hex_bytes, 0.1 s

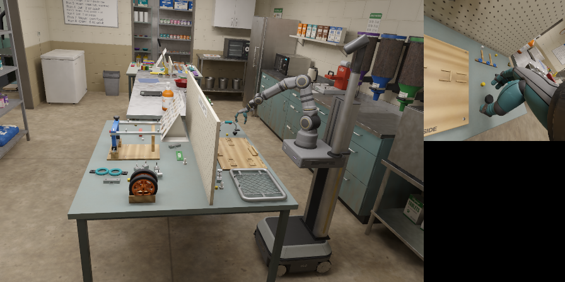R 262 693 2065, 0 100 0, -86 0 50, 49, tips 12 9 104, 18 70 105, 3 70 105. Base. Camera 831, 3 38 92, 100 -8 0

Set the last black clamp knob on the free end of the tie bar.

7548AA87E800800800641800800800800800800800800800800800800
